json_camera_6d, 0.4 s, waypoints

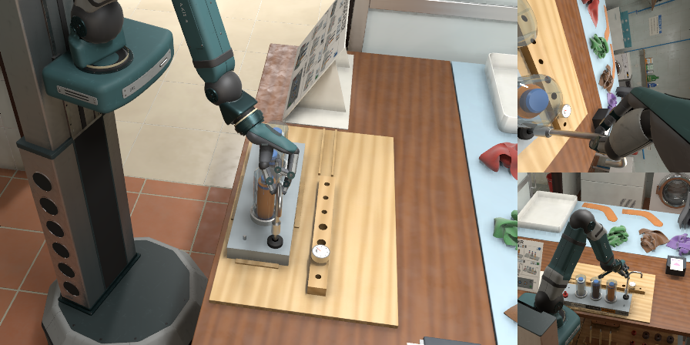R 43 32 1297, 1 99 11, 100 0 -4, 0, tips 15 35 124, 16 55 126, 7 45 62. Base. Camera 1096, 3 -75 -66
{"arm": {"position": [0.043, 0.032, 1.297], "rotation": [0.035, -0.110, 0.993, 0.999, -0.002, -0.035], "gripper": 0.000, "thumb": [0.015, 0.035, 0.124], "index": [0.016, 0.055, 0.126], "middle": [0.007, 0.045, 0.062]}, "base": [0.000, 0.000, 0.000]}

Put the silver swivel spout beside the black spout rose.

{"arm": {"position": [0.044, 0.038, 1.303], "rotation": [0.035, -0.108, 0.994, 0.999, -0.001, -0.036], "gripper": 0.000, "thumb": [0.017, 0.046, 0.121], "index": [0.018, 0.044, 0.122], "middle": [0.007, 0.045, 0.062]}, "base": [0.000, 0.000, 0.000]}
